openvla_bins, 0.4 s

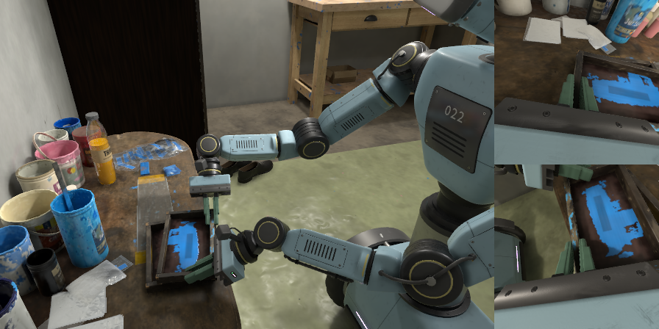R -94 151 941, 8 94 -34, -100 6 -7, 11. L -125 246 785, -87 46 18, -9 -51 85, 11. Camera 1166, 0 -85 -52

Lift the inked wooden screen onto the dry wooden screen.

127 130 129 128 128 128 0 128 130 129 128 128 128 0
